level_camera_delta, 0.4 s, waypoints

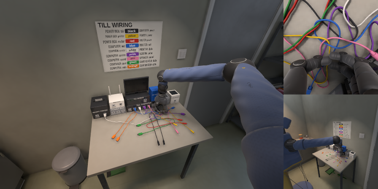R 165 693 791, 0 100 0, -79 0 61, 0, tips 0 -9 159, 15 5 160, -15 4 160. Base. Head -17 32. Camera 1500, 0 54 84, 100 0 0

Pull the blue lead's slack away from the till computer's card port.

R501486500t500509494i500491495m500493496 B500500500
